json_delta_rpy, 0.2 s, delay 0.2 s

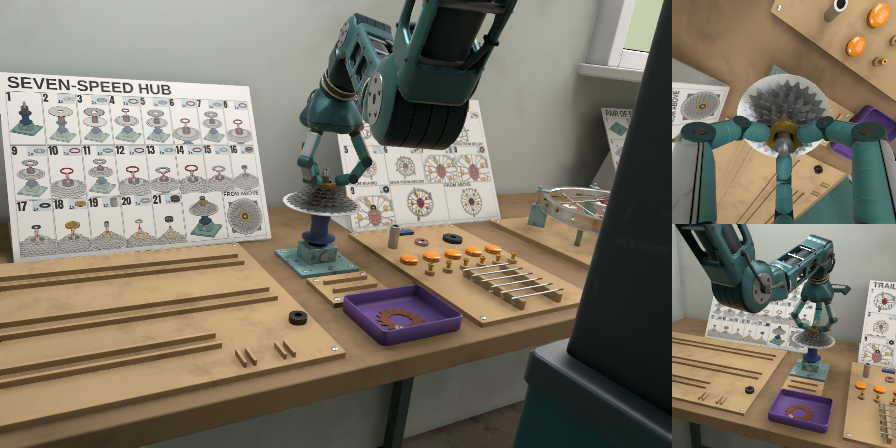R 562 -163 133, 1 0 -100, -100 3 -1, 34, tips 0 -26 136, 22 13 136, -21 12 136. Base. Camera -198 317 367, 79 -53 -32, -52 -84 11

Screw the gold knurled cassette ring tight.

{"arm": {"position": {"x": -0.9, "y": 0.2, "z": -0.1}, "rotation": {"roll": 0.0, "pitch": 0.3, "yaw": -4.7}, "grip": 0.13, "thumb": {"thumb_x": 0.0, "thumb_y": 1.1, "thumb_z": -1.0}, "index": {"index_x": -0.9, "index_y": -1.0, "index_z": 0.0}, "middle": {"middle_x": 1.0, "middle_y": -1.0, "middle_z": -0.1}}}
